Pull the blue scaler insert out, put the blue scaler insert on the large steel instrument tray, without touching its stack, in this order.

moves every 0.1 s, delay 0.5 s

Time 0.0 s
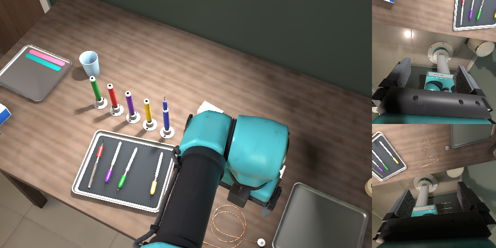C558 R529673316500600499588500452094 L391672352500600499587499451094

hold
R496504504502499500500
R490510512504496500497
R482518521508493500500
R476525530512491499496
R471528535514490499500
R470529536515490500496
R471528536517491500500
R472528536517492500497
R473527535517492499500
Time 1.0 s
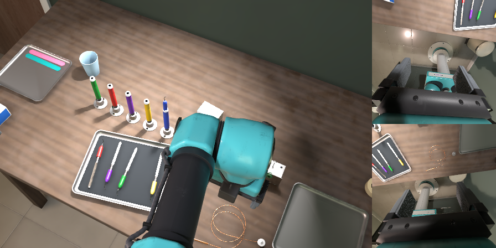C558 R522680324500599511592504460087 L391672352500600499587499452094

R474525534518493499497
R475523534519494499500
R478521533519495499496
R479520531518495499500
R480519530518496499496
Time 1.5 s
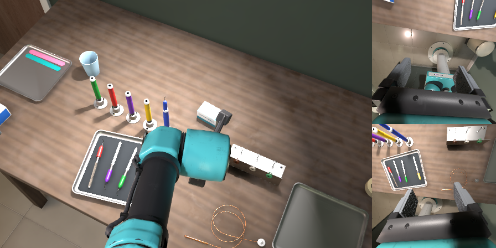C558 R507696344498592538597511479080 L391672352500600499587499452094

R482517529519498499500
R484516528519499498497
R486514526519499498500
R488512525519500497497
R490510522519500497500
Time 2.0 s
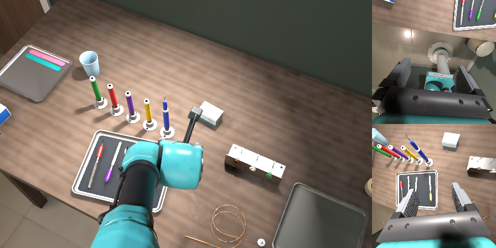C558 R495708363495572569599513493069 L391672352500600499587499452094

R491508522519501497496
R494507520518502497500
R495506518518503497496
R497504516518504496500
R498503515518504496497
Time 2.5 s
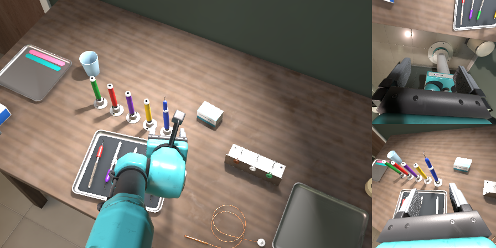C558 R489714376498548588600509497063 L391672352500600499587499452094

R499501513517504496500
R501501509514504497500
R500500506509503498500
R500500504506502499500
hold
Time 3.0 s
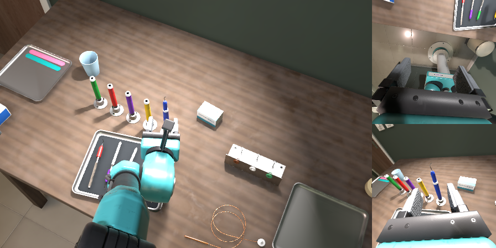C558 R487717385505517598600503494052 L391672352500600499587499452094

R501501501
R501500500501500500500
hold
hold
R499500501500500500494
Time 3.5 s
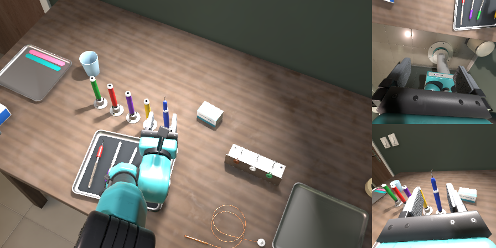C558 R487717389510501599599500490052 L391672352500600499587499452094

R500501506
R500501512500500500487
R500501516
R500500518500500500492
R501501517
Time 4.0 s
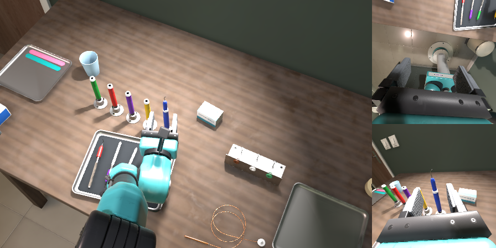C558 R487717389510500599599500490050 L391672352500600499587499452094

R501501515500500500494
R501500512
R501500508
R500500504
hold
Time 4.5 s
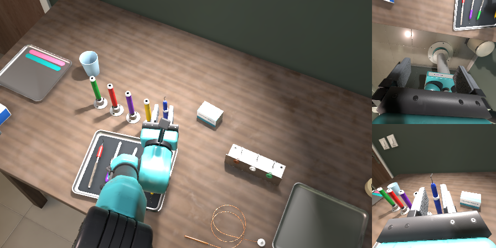C558 R488717398510500599599500490025 L391672352500600499587499452094

hold
R501500500500500500476
hold
hold
hold
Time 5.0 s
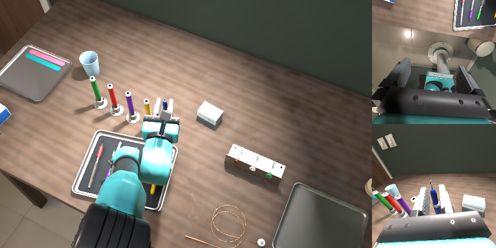C558 R488717401510500599599500490023 L391672352500600499587499452094

hold
hold
hold
hold
R500498500
R500496500
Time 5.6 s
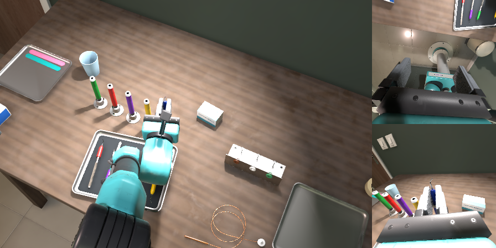C558 R488717401510500599599500490010 L391672352500600499587499452094

R500493500
R500489500
R500483500
R499479500
R499471499
R500466500
R500464500
R500464500
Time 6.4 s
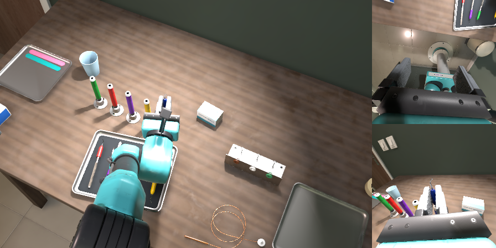C558 R488713401510500599599500490011 L391672352500600499587499452094

R500468499
R500475500
R500483500
R500490500
R500496500
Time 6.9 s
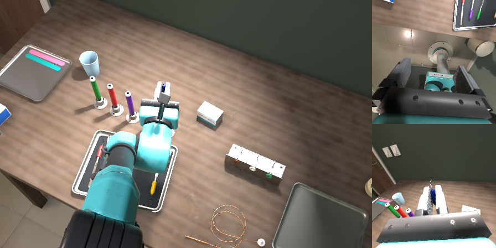C558 R488695401510500599599500490011 L391672352500600499587499452094

hold
hold
hold
R498502497496499501500
R495503493492497502500
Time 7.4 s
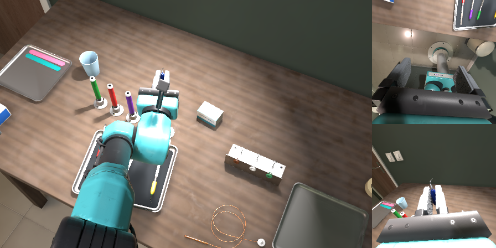C558 R488687401510500599599500490011 L391672352500600499587499452094

R492505488488495503500
R489509485484494504500
R489511485483494505500
R489512485482495505500
R490514485482496504500
R490515485481496504500
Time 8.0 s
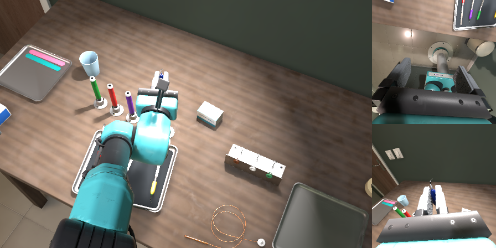C558 R486688398506511599600502493011 L391672352500600499587499452094

R491517486481497503500
R492518487481498503500
R492521488481498503500
R493523488481499502500
R494524488481499501500
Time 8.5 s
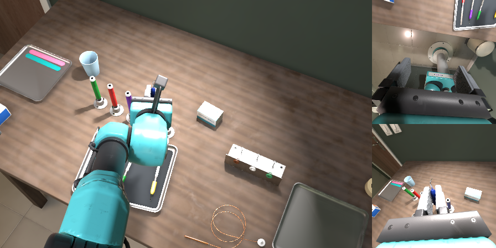C558 R480696390495542591599511500011 L391672352500600499587499452094

R495525489481500500500
R495525490481501500500
R495528491481502500500
R496528492481502499500
R497530492481502499500
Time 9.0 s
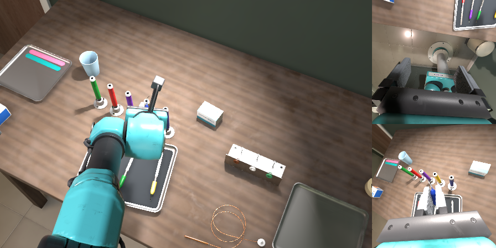C558 R476707383490571570599516498011 L391672352500600499587499452094

R498530492481503498500
R498532493481503497500
R498533494482504497500
R500534495483504497500
R500529496485504496500
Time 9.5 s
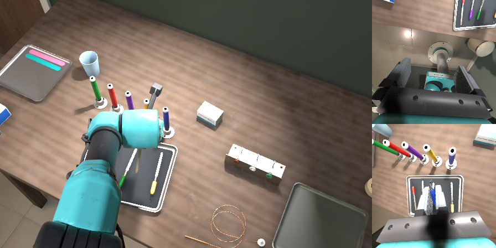C558 R474720379491589545599514491011 L391672352500600499587499452094

R500523497488503497500
R500516499492502498500
R501511499495501499500
R500505500498501499500
R500502500499501499500
